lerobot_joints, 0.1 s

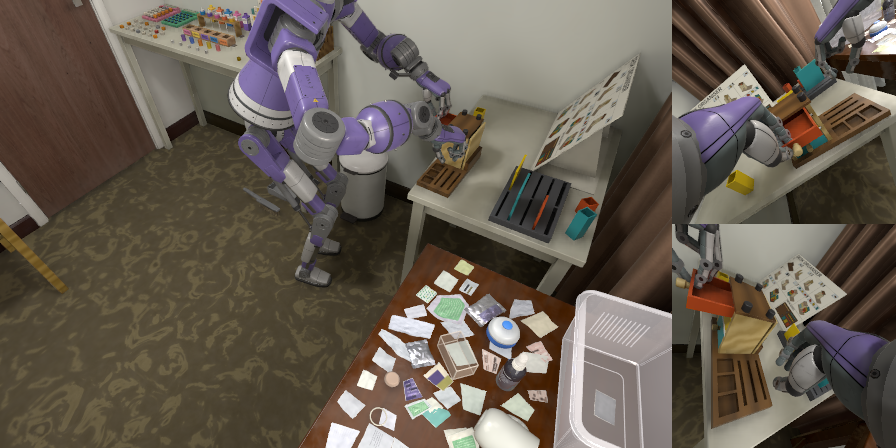R joints 84 64 -80 119 38 -40 42, 500 -162 873, 16 9 -98, 86 49 18, 17, tips 15 31 124, 24 63 125, 6 63 125, -10 40 66. L joints 50 37 -49 131 11 -73 41, 453 47 882, 23 -9 -97, -89 38 -25, 0, tips 15 -39 124, 23 -53 125, 6 -54 125, -10 -43 56. Torso joints 428. Base. Camera 428 -1124 1590, -19 65 -74, 97 24 -3
{"right_j1.pos": 83.5, "right_j2.pos": 63.7, "right_j3.pos": -79.8, "right_j4.pos": 118.6, "right_j5.pos": 37.9, "right_j6.pos": -39.8, "right_j7.pos": 42.4, "right_grip.pos": 18, "right_thumb_x.pos": 15.1, "right_thumb_y.pos": 30.5, "right_thumb_z.pos": 124.0, "right_index_x.pos": 23.9, "right_index_y.pos": 62.9, "right_index_z.pos": 125.3, "right_middle_x.pos": 6.0, "right_middle_y.pos": 62.9, "right_middle_z.pos": 124.8, "right_ring_x.pos": -9.9, "right_ring_y.pos": 40.1, "right_ring_z.pos": 66.1, "left_j1.pos": 49.7, "left_j2.pos": 36.5, "left_j3.pos": -48.7, "left_j4.pos": 130.8, "left_j5.pos": 11.3, "left_j6.pos": -72.6, "left_j7.pos": 41.3, "left_grip.pos": 0, "left_thumb_x.pos": 15.2, "left_thumb_y.pos": -38.9, "left_thumb_z.pos": 123.8, "left_index_x.pos": 23.4, "left_index_y.pos": -53.4, "left_index_z.pos": 125.4, "left_middle_x.pos": 5.7, "left_middle_y.pos": -53.6, "left_middle_z.pos": 125.0, "left_ring_x.pos": -10.0, "left_ring_y.pos": -43.1, "left_ring_z.pos": 55.7, "t1.pos": 428.0, "forward.pos": 0.0, "left.pos": 0.0, "turn_left.pos": 0.0}

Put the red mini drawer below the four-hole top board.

{"right_j1.pos": 83.5, "right_j2.pos": 63.7, "right_j3.pos": -79.8, "right_j4.pos": 118.5, "right_j5.pos": 37.9, "right_j6.pos": -39.7, "right_j7.pos": 42.3, "right_grip.pos": 18, "right_thumb_x.pos": 15.2, "right_thumb_y.pos": 30.4, "right_thumb_z.pos": 124.1, "right_index_x.pos": 23.9, "right_index_y.pos": 62.4, "right_index_z.pos": 125.3, "right_middle_x.pos": 5.9, "right_middle_y.pos": 62.3, "right_middle_z.pos": 124.8, "right_ring_x.pos": -9.8, "right_ring_y.pos": 40.1, "right_ring_z.pos": 65.4, "left_j1.pos": 52.8, "left_j2.pos": 33.7, "left_j3.pos": -48.9, "left_j4.pos": 126.4, "left_j5.pos": 13.2, "left_j6.pos": -72.7, "left_j7.pos": 39.8, "left_grip.pos": 0, "left_thumb_x.pos": 16.1, "left_thumb_y.pos": -46.8, "left_thumb_z.pos": 120.8, "left_index_x.pos": 22.7, "left_index_y.pos": -47.9, "left_index_z.pos": 122.9, "left_middle_x.pos": 5.7, "left_middle_y.pos": -49.6, "left_middle_z.pos": 122.1, "left_ring_x.pos": -9.9, "left_ring_y.pos": -43.1, "left_ring_z.pos": 55.6, "t1.pos": 428.0, "forward.pos": 0.1, "left.pos": 0.1, "turn_left.pos": 0.0}
